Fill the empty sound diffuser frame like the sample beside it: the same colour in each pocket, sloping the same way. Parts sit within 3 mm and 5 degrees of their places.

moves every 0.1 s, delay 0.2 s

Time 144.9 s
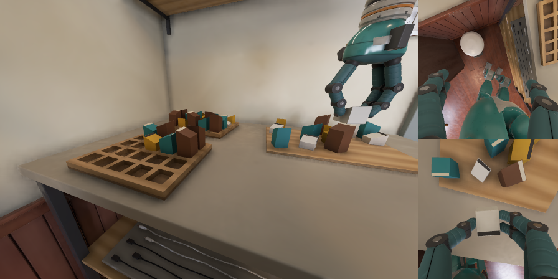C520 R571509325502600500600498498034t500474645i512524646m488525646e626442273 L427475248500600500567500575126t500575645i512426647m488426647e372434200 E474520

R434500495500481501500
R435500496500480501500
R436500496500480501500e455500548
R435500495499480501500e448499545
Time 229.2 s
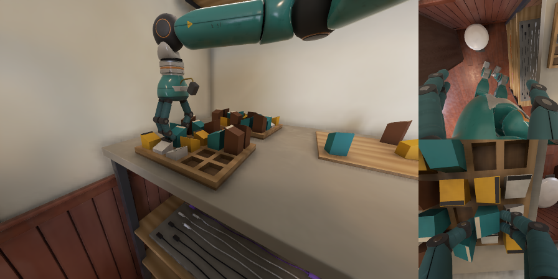C520 R474528346500600500442500419036t500473646i512526647m488526647e547465329 L439477254500600500571500570126t500575645i512426647m488426647e376432216 E474520

hold
hold
hold
Rt500499500
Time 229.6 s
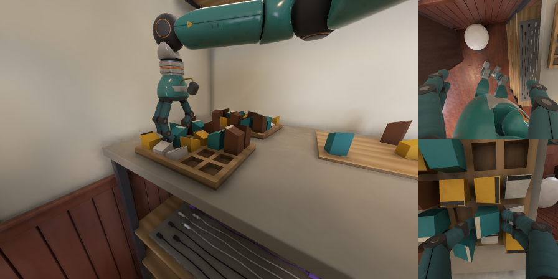C520 R474528346500600500442500419045t500469646i512530647m488530647e547465329 L439477254500600500571500570126t500575645i512426647m488426647e376432216 E474520

R500494500
R500485500
R502473500
R507464500
R521464501500502500500
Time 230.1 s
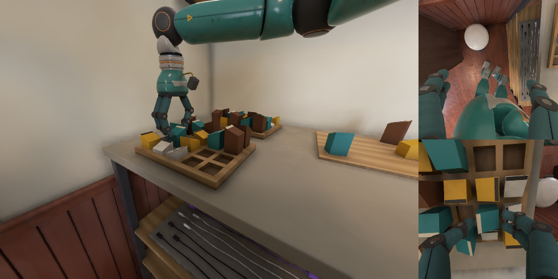C520 R474523346500600500442500419046t500468646i512531647m488531647e547464329 L439477254500600500571500570126t500575645i512426647m488426647e376432216 E474520

R541473503500503500500e539482498
R557484504500504500500e553486495
R562491504500504500500
R562496504500505499500
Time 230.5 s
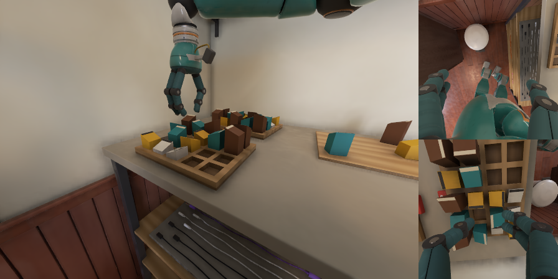C520 R487510347500600500440500420046t500468646i512531647m488531647e557456329 L439477254500600500571500570126t500575645i512426647m488426647e376432216 E474520

R562499504499505499500
R562499504499505500500
R562499505500505500500
R562499505500505499500
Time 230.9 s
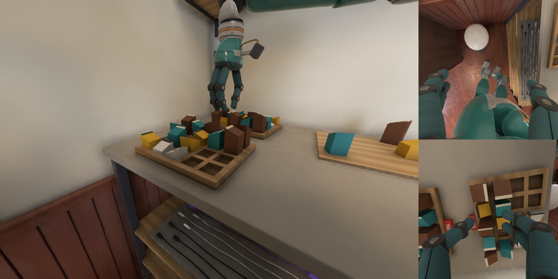C520 R513509349500600500434500425046t500468646i512531647m488531647e581453323 L439477254500600500571500570126t500575645i512426647m488426647e376432216 E474520

R562499504500505499500
R562499504500505500500
R562499504500505500500
R563499504500505499500
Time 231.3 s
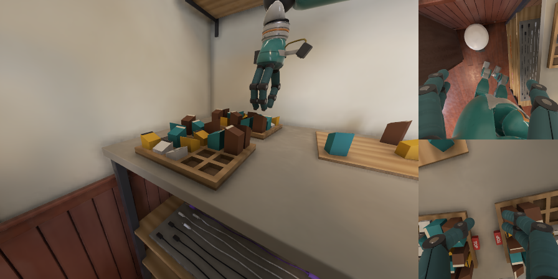C520 R540508350500600500429500430046t500468646i512531647m488531647e601450311 L439477254500600500571500570126t500575645i512426647m488426647e376432216 E474520

R562500504500505499500
R562500504500505500500
R562499504500506500500
R562499504500506499500
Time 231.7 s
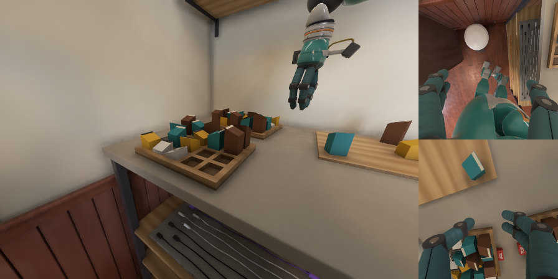C520 R567508352500600500424500435046t500468646i512531647m488531647e614445297 L439477254500600500571500570126t500575645i512426647m488426647e376432216 E474520

R562499504500505499500
R562499504500505500500e508496483
R563499504500505500500e507499487
R562499504500505500500
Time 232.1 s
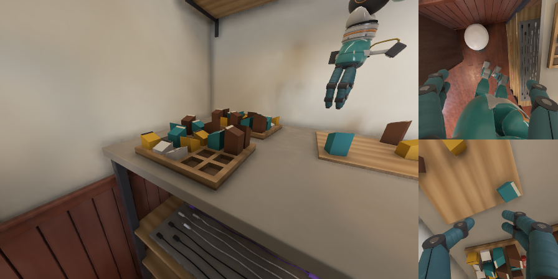C520 R593508354500600500419500442046t500468646i512531647m488531647e620440286 L439477254500600500571500570126t500575645i512426647m488426647e376432216 E474520

R562500504500505499500
R562502504500504499500
R562503504500504499500
R557506504500504499500
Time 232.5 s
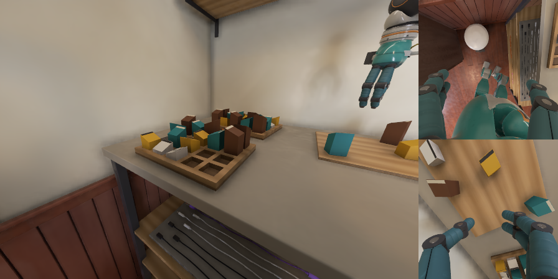C520 R620508356499600500415499448046t500468646i512531647m488531647e622440282 L439477254500600500571500570126t500575645i512426647m488426647e376432216 E474520

R548511503500503499500
R536514502500502499500
R521515502501502499500
R510512501
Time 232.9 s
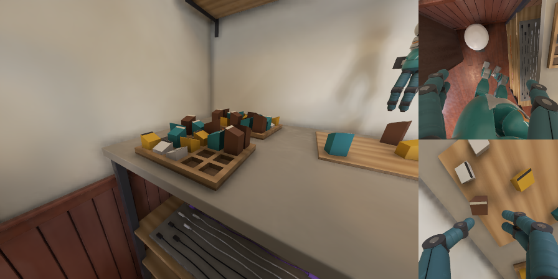C520 R642511357499600499412499452046t500468646i512531647m488531647e620443286 L439477254500600500571500570126t500575645i512426647m488426647e376432216 E474520

hold
hold
hold
hold
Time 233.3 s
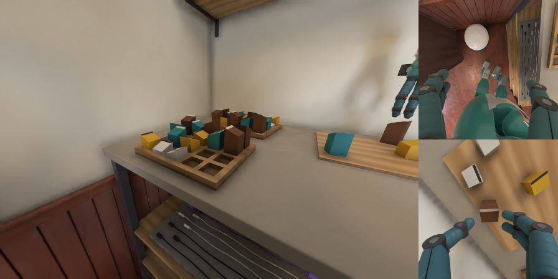C520 R647515358500600500411500454046t500468646i512531647m488531647e620445289 L439477254500600500571500570126t500575645i512426647m488426647e376432216 E474520

R499506500499500500500
R499512500499500501500
R499517500499499501500
R500517499
R500514499
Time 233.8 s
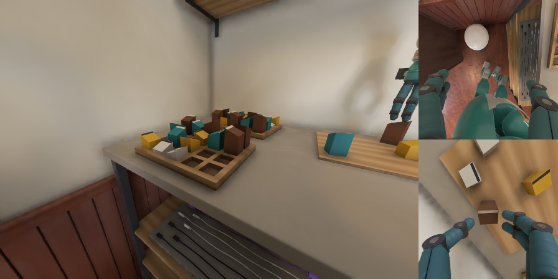C520 R646519358499600499412499453046t500468646i512531647m488531647e619445290 L439477254500600500571500570126t500575645i512426647m488426647e376432216 E474520

R500510500
hold
hold
R500500500
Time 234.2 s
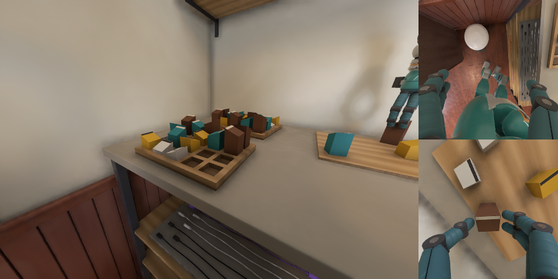C520 R646524358499600499412499453046t500468646i512531647m488531647e619447291 L439477254500600500571500570126t500575645i512426647m488426647e376432216 E474520

hold
Rt500505500i500496500m500496500
Ri500495500m500495500
Rt500506500i500495500m500495500
Rt500506500i500495500m500495500
Rt500506500i500495500m500495500
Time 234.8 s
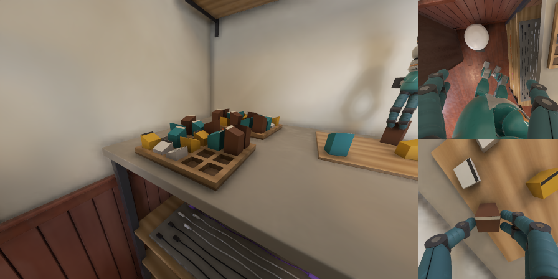C520 R646524358499600499412499453038t500472646i512527647m488527647e619447291 L439477254500600500571500570126t500575645i512426647m488426647e376432216 E474520

Rt500502499i500498499m500499499
Rt500505498i500496499m500496499
Rt500509497i500493498m500493498
R500498500t500511497i500492498m500492498
R500490500m500492498
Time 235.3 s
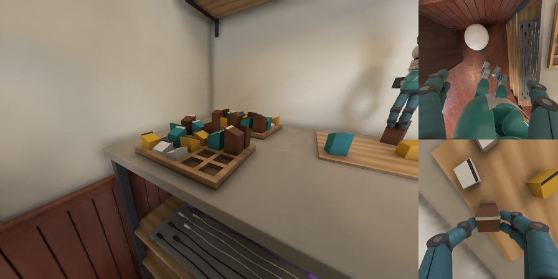C520 R646524358499600499412499453035t500474646i512526647m488526647e619447291 L439477254500600500571500570126t500575645i512426647m488426647e376432216 E474520

R497480500i500492498
R485474500500495500500
R470473500500490500500
R454477500500485501500
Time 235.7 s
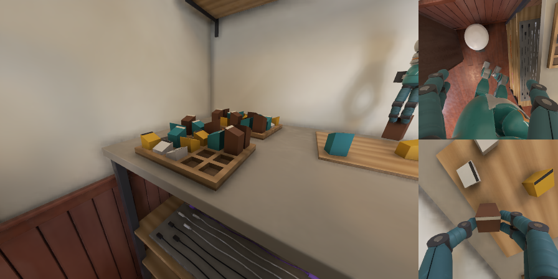C520 R645519358499600499412499452034t500475645i512525647m488525647e619446290 L439477254500600500571500570126t500575645i512426647m488426647e376432216 E474520

R444483501500482501500
R439488501500480500500e502498494
R438491500500480500500
R438492500500479501500
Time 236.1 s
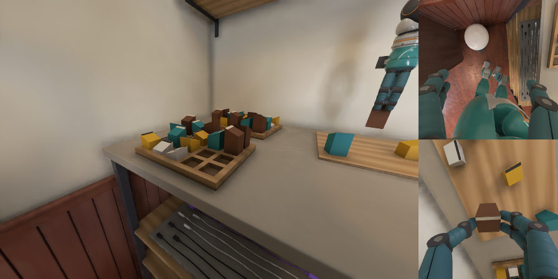C520 R625510358499600499426499433034t500475645i512525647m488525647e621441285 L439477254500600500571500570126t500575645i512426647m488426647e376432216 E474520

R438493500500478501500
R438494500500477501500
R438494501500477501500
R438493501500476500500
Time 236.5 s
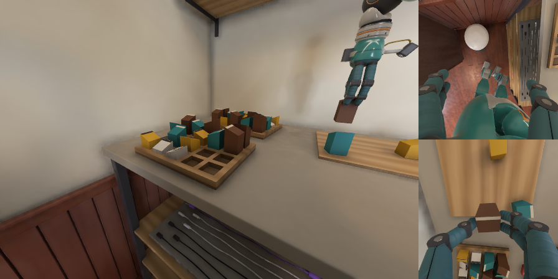C520 R598506358500600499451499413034t500475645i512525647m488525647e620441286 L439477254500600500571500570126t500575645i512426647m488426647e376432216 E474520

R437493500500476500500
R438493500500476501500
R438494500500476501500e477506530
R438494500500475500500e473504531
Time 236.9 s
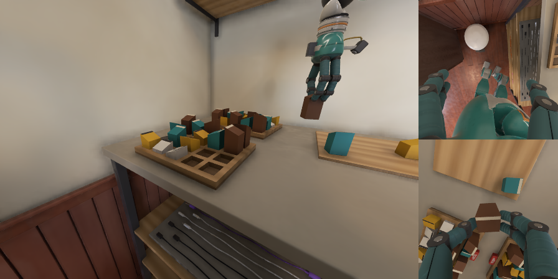C520 R572503358500600500484500401034t500475645i512525647m488525647e615444295 L439477254500600500571500570126t500575645i512426647m488426647e376432216 E474520

R438493501500476500500
R438494500500476501500
R438493500500476501500
R438493500500477500500
